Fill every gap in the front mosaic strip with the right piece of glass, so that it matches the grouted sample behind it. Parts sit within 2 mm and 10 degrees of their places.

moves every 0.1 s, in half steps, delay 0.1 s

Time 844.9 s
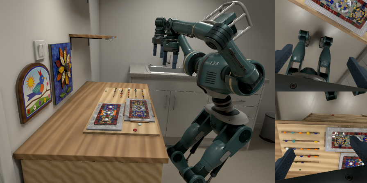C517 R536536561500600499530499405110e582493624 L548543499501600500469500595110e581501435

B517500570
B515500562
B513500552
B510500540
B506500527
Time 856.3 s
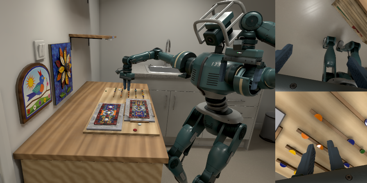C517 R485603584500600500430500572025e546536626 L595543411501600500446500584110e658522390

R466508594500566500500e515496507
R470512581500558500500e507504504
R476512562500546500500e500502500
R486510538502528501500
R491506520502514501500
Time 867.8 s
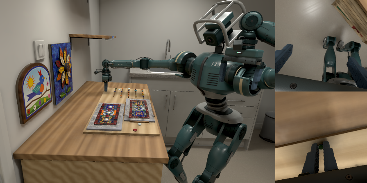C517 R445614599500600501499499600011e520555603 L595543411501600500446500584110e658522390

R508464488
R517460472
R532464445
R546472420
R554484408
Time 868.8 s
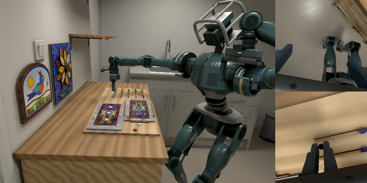C517 R465603566499600501499499600011e525552610 L595543411501600500446501584110e658522390

R552502408501500498500
R552500408
R555500406
R552500408e472506462
R552500408e472510457
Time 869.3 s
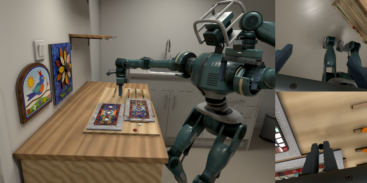C517 R479603541500600501499499600011e521555604 L595543411501600500446501584110e658522390

R552498409e470516449
R552500409e469516440
R552502408
R553502406
R552504409
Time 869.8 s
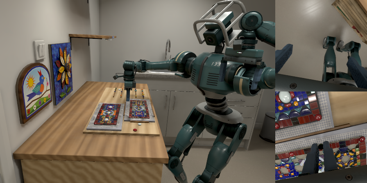C517 R494603517500600501499499600011e513559590 L595543411501600500446501584110e658522390

R543504425
R533506441
R522504463
R512502481
R504500493
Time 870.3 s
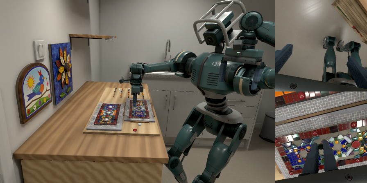C517 R503604501500600501499499600011e509562575 L595543411501600500446501584110e658522390

hold
hold
R499512497
R499522497
R501526496498500499500
R501522496
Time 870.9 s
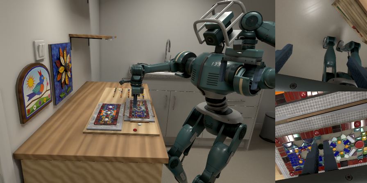C517 R504607500500600501499499600011e509563574 L595543411501600500446500584110e658522390

R501516498
R500512500
R500508500
hold
hold
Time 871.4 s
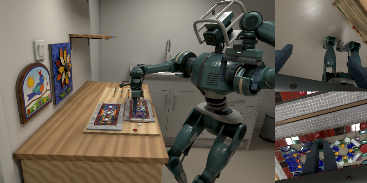C517 R504611500501600500499500600011e509565574 L595543411501600500446500584110e658522390

hold
R500500500500500500510
R500500500500500500506
hold
hold
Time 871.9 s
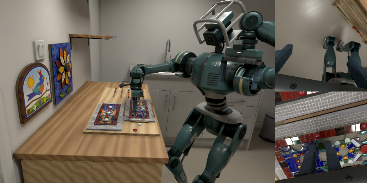C517 R504611499501600500499500600017e509565574 L595543411501600500446500584110e658522390

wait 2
R500488500
R499476502500500500509
R496470513
R488474530
R477478560
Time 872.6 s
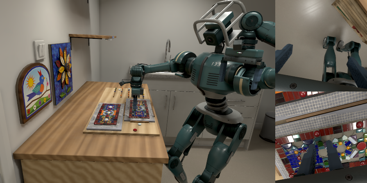C517 R503607500501600500499500600026e509564575 L595543411501600500446500584110e658522390

R469484585
R467492597
R465496598
R465500598
R463500597
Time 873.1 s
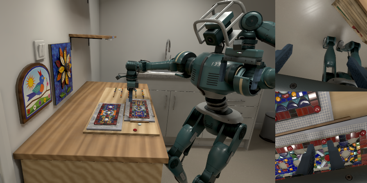C517 R495603522500600500499500600026e515559593 L595543411501600500446500584110e658522390

R462500599
R465500598
R465500596
R463500597
R463500597
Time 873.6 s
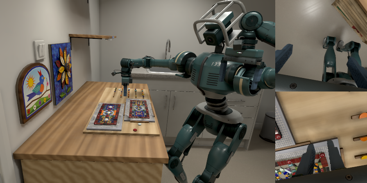C517 R485603547500600500499500600026e526553611 L595543411501600500446500584110e658522390

R465500596
R465502598500500500500
R463500595
R463500597
R463502597
